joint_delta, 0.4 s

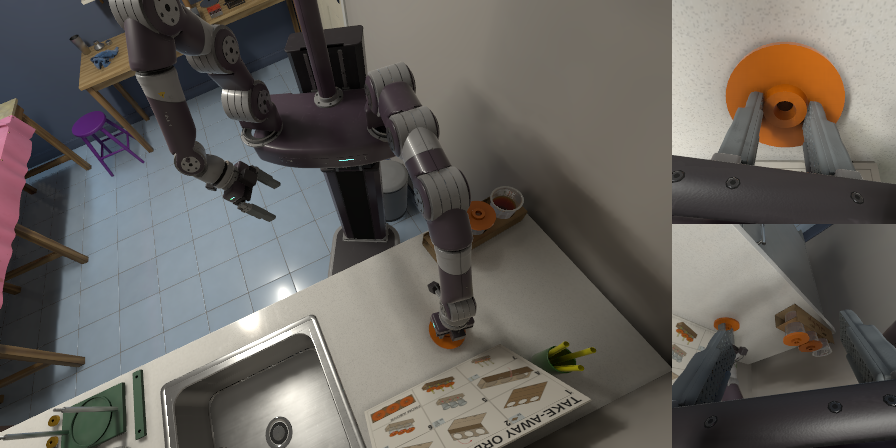R joints 11 8 14 137 -131 -43 31, 289 -117 346, -5 53 -85, -100 -8 1, 94. L joints 20 89 -8 72 0 24 0, 524 354 32, 6 2 -100, -33 94 0, 38. Torso joints 972. Base. Camera 723 231 998, -48 -22 -85, -12 98 -18

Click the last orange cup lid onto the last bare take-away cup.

R500498500502500500500500 L544315541712495431497490 B500500500
